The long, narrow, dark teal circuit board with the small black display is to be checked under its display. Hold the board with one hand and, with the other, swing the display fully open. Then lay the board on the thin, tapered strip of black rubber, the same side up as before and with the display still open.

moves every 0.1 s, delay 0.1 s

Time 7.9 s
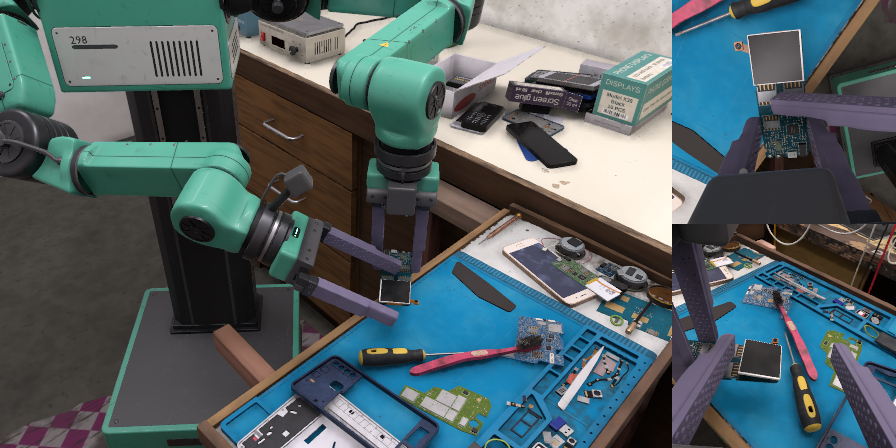C535 R518616379590542489487500401080e399591423 L519622397500600501401500513037e541553468

hold
R498498501 L498498502
hold
hold
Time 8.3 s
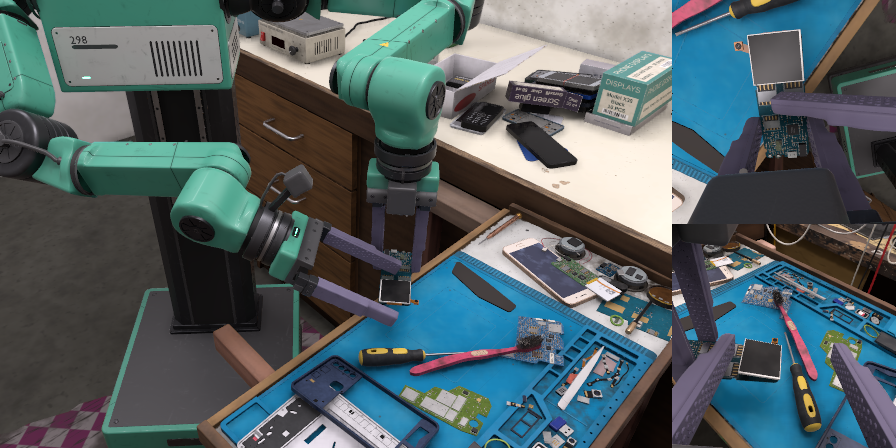C535 R518616379590543488487500401080e399591423 L519622397500600501401500513037e541553468

hold
R500502501
R500505501501499500500
R500505500
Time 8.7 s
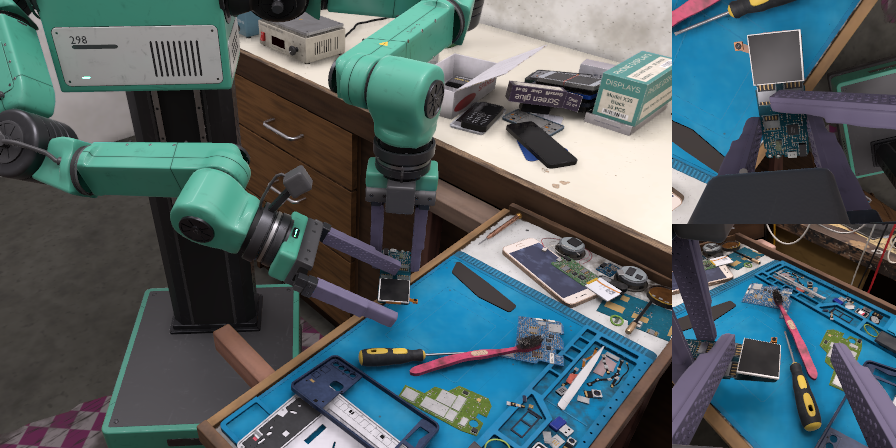C535 R518617379590543489488501401080e399591423 L519621397500600501401500513037e541553468

R499503500
R499501499
R498499498
R499497498
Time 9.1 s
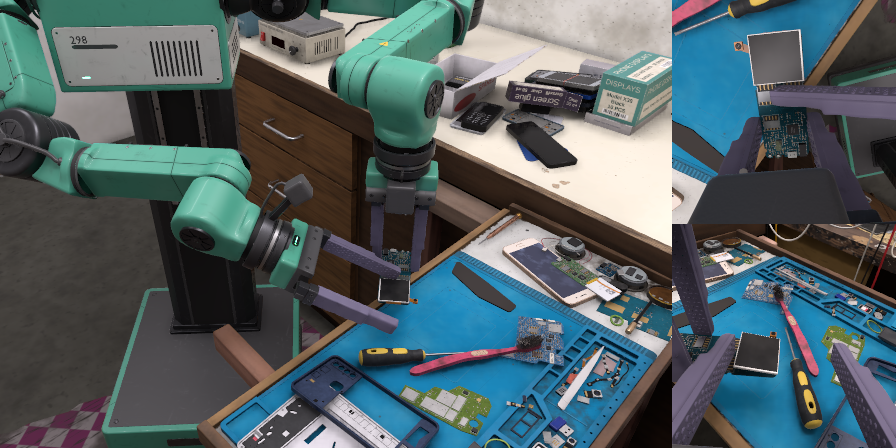C535 R518619378590543490488501401080e400591423 L519621397500600501401500513037e541553468

R499496499
R499493499
R498492498
R498491497
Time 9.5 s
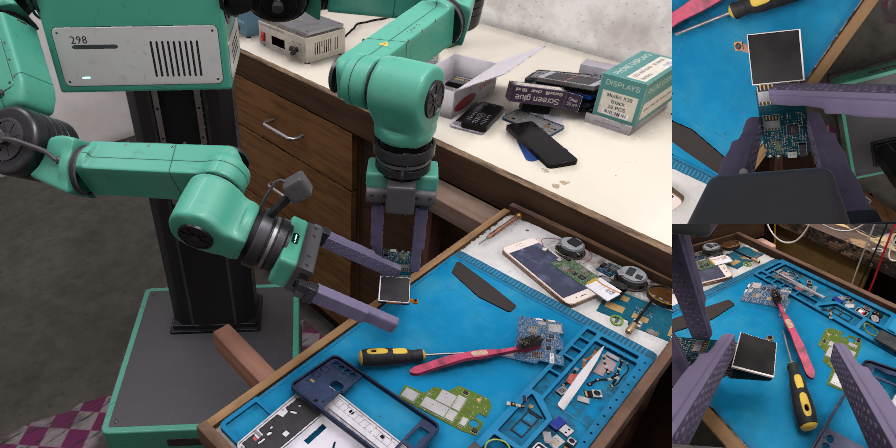C535 R518616378590543490488501401080e400590422 L519621397500600500401500513037e541553468

R498491495
R498490492
R498490490
R498491486 L499498501499500500500
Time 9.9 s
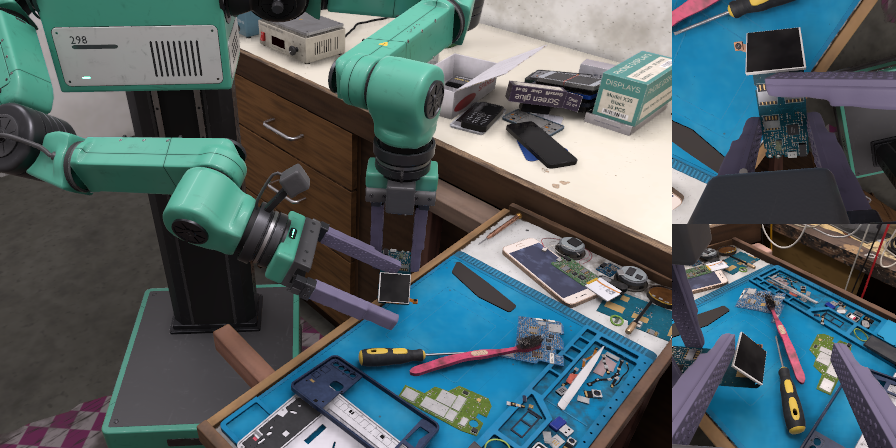C535 R517613374590543490488501401080e400588420 L519622398500600501401500513037e541553468

R497493483
R496499481
R496505482
R497509486
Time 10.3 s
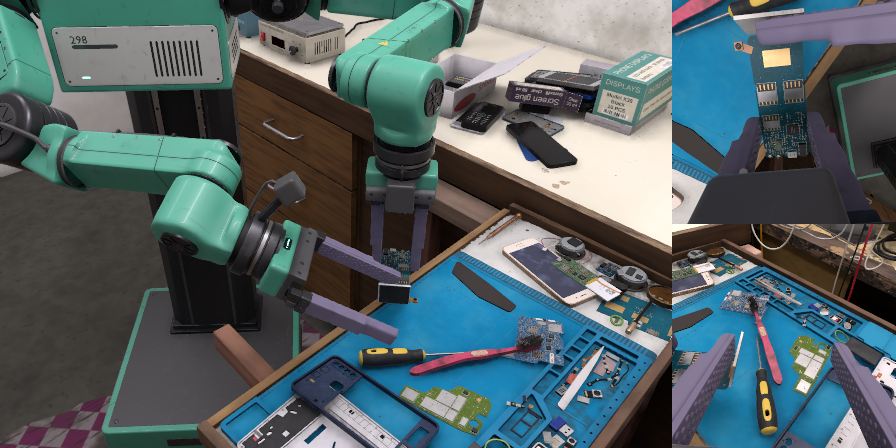C535 R516613366590543490488501401080e403583418 L519621397500600500401500513037e541554469

R498511491
R499509495
R498507497
R498504499
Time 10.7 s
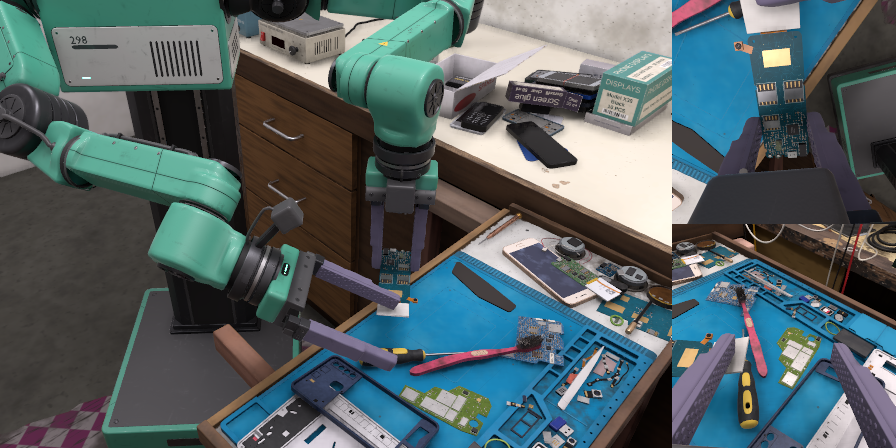C535 R516617363590543490488501401080e406581418 L519621397500600500401500513037e541554469

R498502500
R499500501
R499498501
R499493501
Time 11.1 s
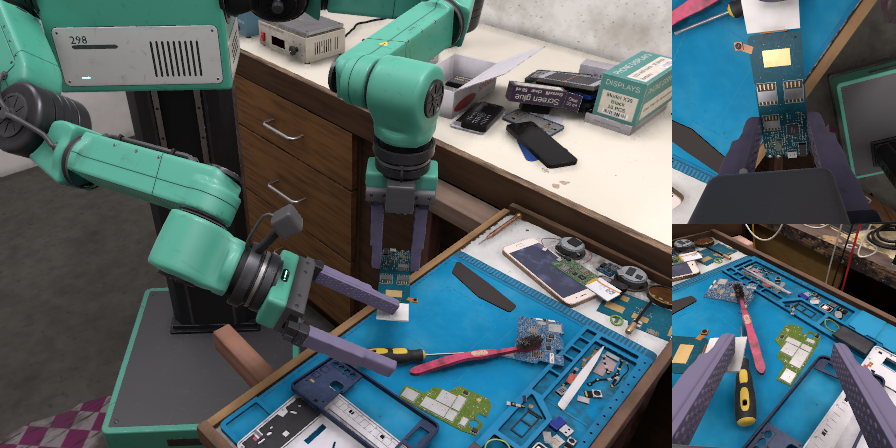C535 R516618363590543490488501401080e407580418 L519621398500600500401500513037e541554468

R499488501
R498491501
R498496501
hold
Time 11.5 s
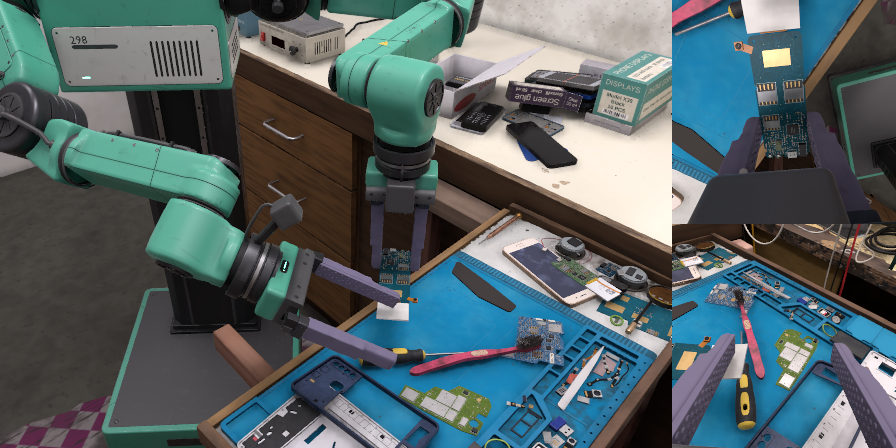C535 R516615362590543490488501401080e406580418 L519621397500600500401500513037e541554469

hold
R496496502 L504500503500497500500
R492493502e489503496 L509502505500493500500
R487491502e483505495 L515504509500489500500
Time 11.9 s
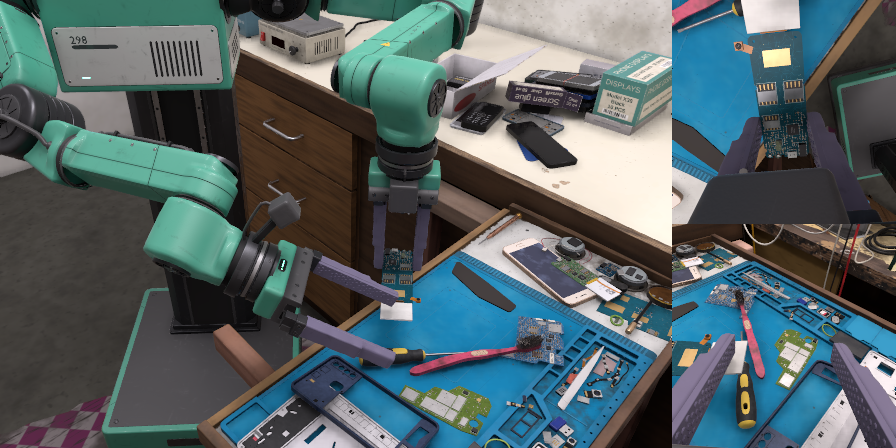C535 R514614363590543490488501401080e403581417 L521622398500600500400500508037e541557470

R484489503e479506495 L520505511500485499500e496521516
R480487504 L523506513500482499500e495519517
R478485505 L524507514500481499500
R479485504 L525507513500481499500
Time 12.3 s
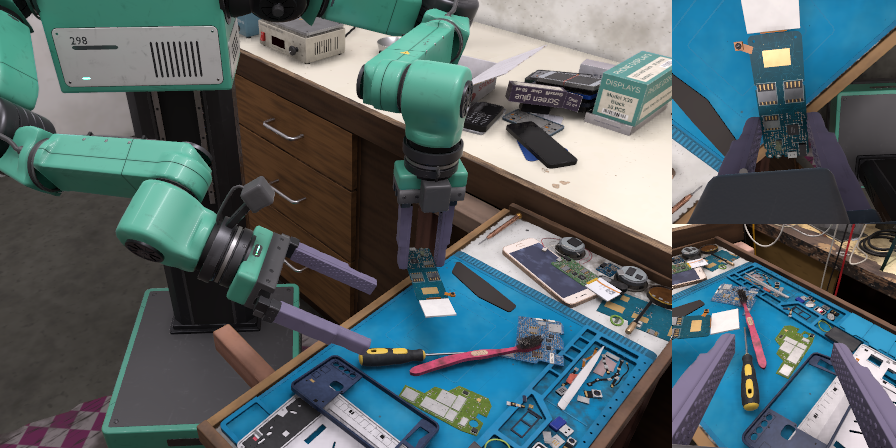C535 R508610363590543489488501401080e396584416 L529624402500600500401499487037e539565476

R483488504 L525507513500481499500
R487491503 L525507512500481499500
R491493502 L524507513500482500500
L523510512500483500500
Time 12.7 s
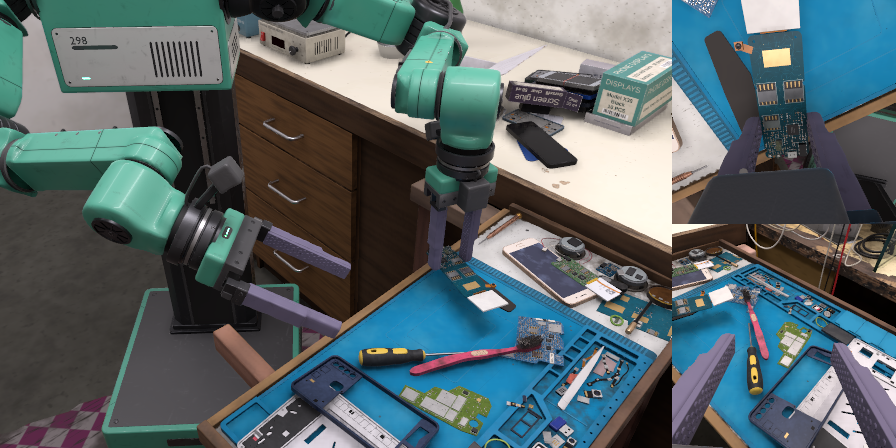C535 R501605365590543490488501401080e387586415 L541628408500600499410500457037e536572483

L520514510500484499500
L512517506500490499500
L504518503
L500513501
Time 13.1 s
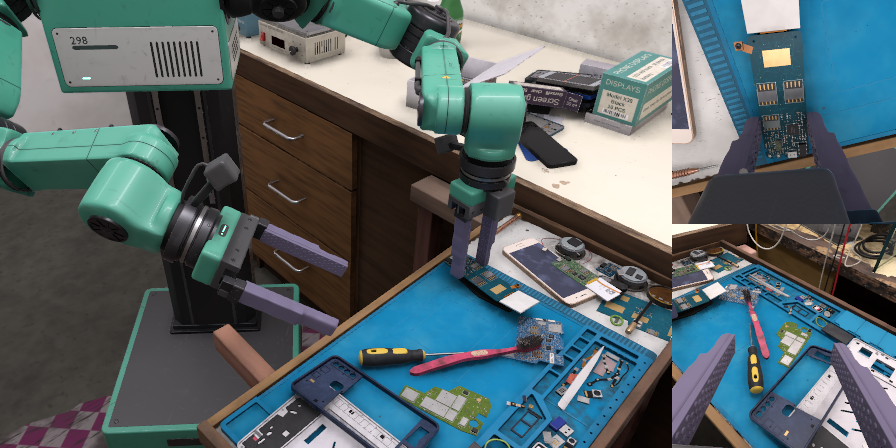C535 R501605364590543490488501401080e387586415 L547636411500600500418500443037e534575485

L499507500499500499511
L498503501
L499500501
hold
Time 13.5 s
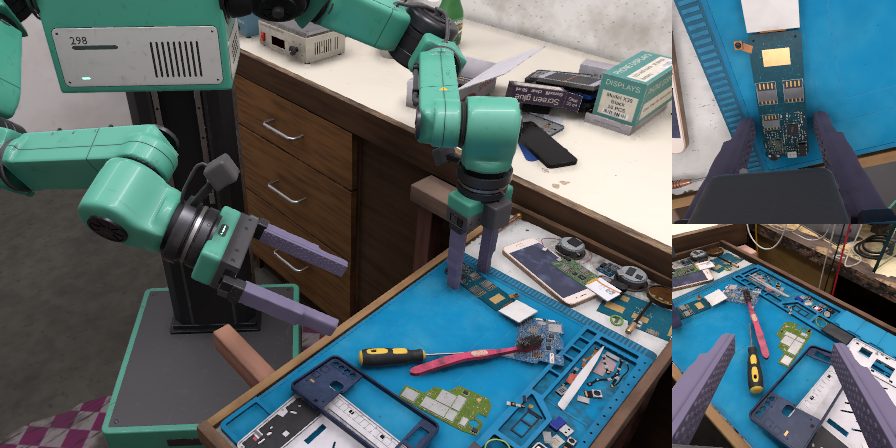C535 R501605364590543490488501401080e387586415 L547638411501600499418500443048e534575485

hold
hold
L499492501
L499484501500500500531
L499475501
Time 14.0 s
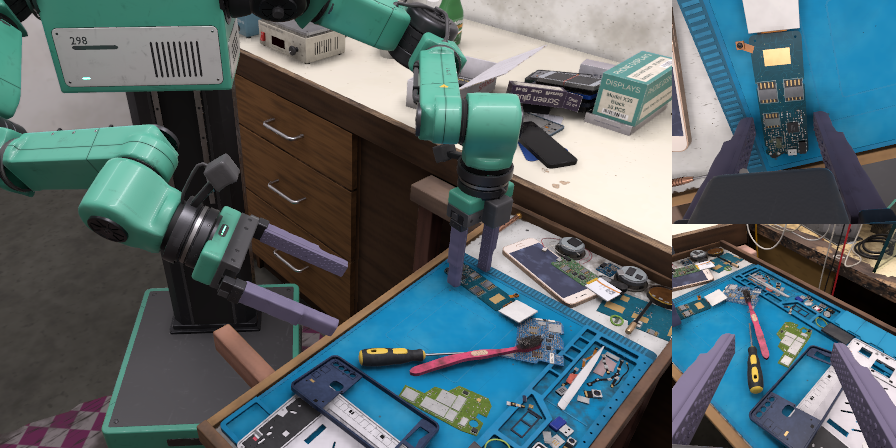C535 R501605364590543490488501401080e387586415 L547635411501600499418500443048e534575485

L499468500e503494498
L499465501
L499466501
L499473501
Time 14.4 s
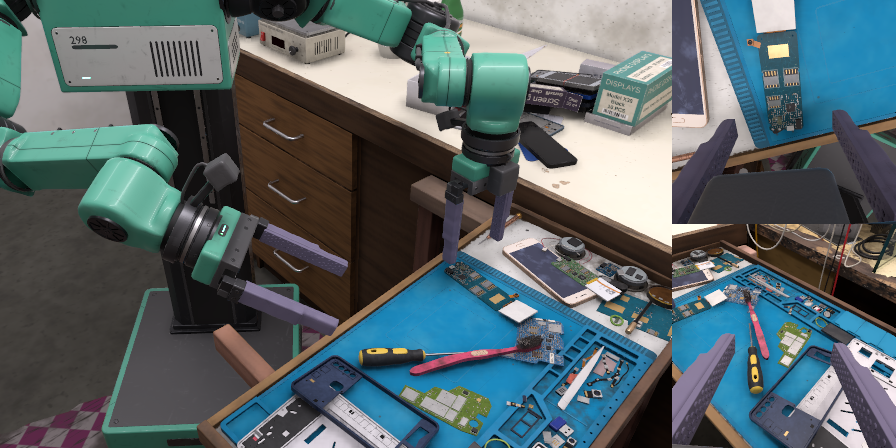C535 R501605364590543490488501401080e387586415 L547621411501600499418500443079e535573484

L499482501
L499491501
hold
hold
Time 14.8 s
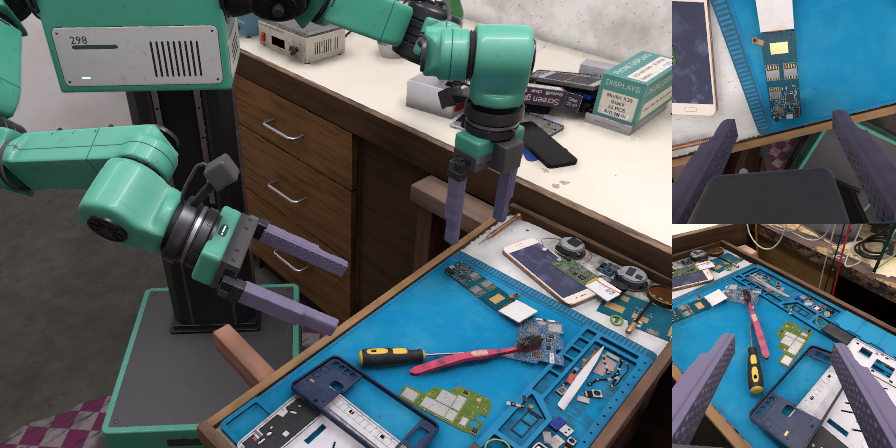C535 R501605364590543490488501401080e387586415 L547617411501600499418500443079e535573484

hold
hold
hold
hold
hold
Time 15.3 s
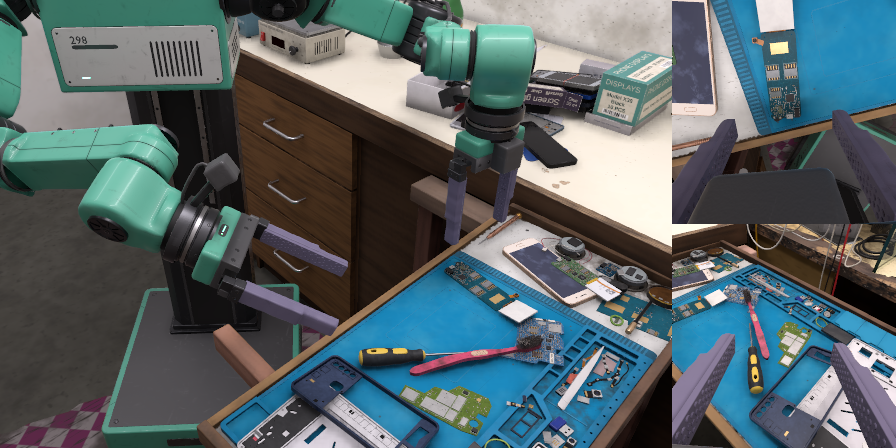C535 R501605364590543490488501401080e387586415 L547617411501600499418500443079e535573483

hold
hold
hold
hold
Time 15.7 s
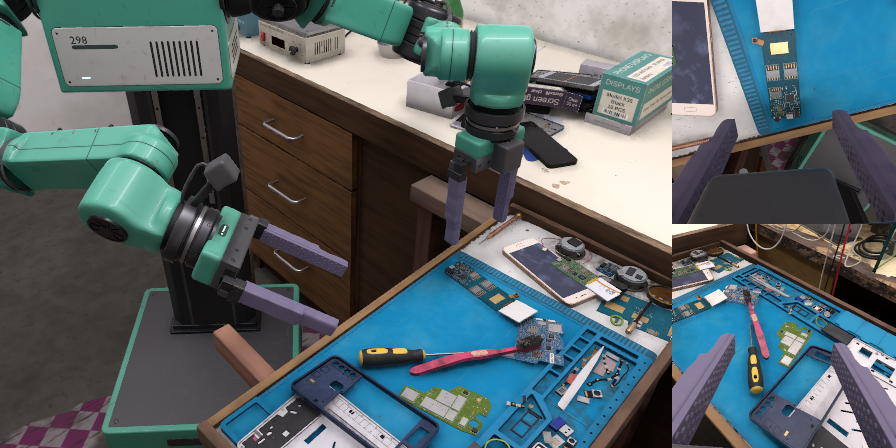C535 R501605364590543490488501401080e387586415 L547617411501600499418500443079e535573483

hold
hold
hold
hold
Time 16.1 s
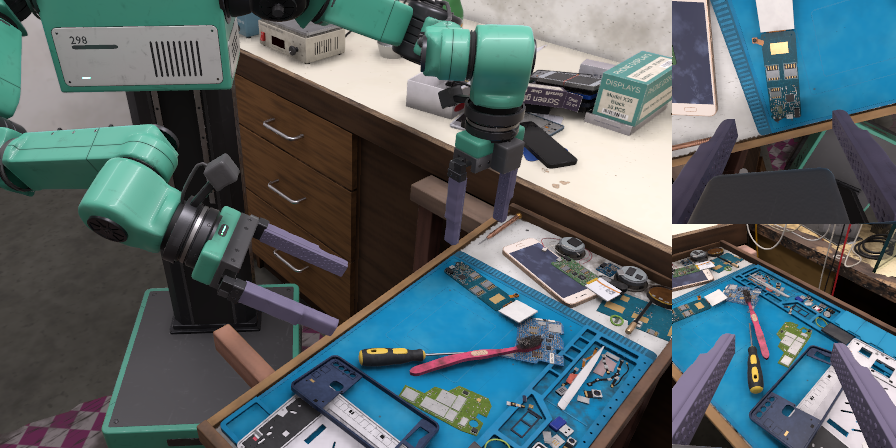C535 R501605364590543490488501401080e387586415 L547617411501600499418500443079e535573483

done
